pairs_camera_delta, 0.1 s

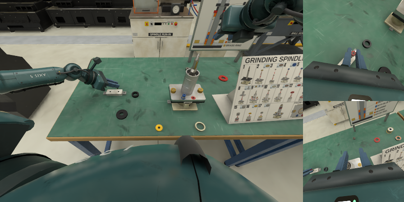R 242 -216 388, 6 -17 98, 100 7 -5, 34. L -193 -89 637, 63 13 76, 52 66 -55, 14. Base. Head 15 50. Camera 502, 0 -64 -77

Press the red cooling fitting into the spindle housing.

R: position x=+0 y=+0 z=+0 | L: position x=+6 y=-26 z=-46 rotation rx=+0.0 ry=-0.6 rz=-0.8 grip=-5 | base forward=+0 left=+0 turn_left=+0.0
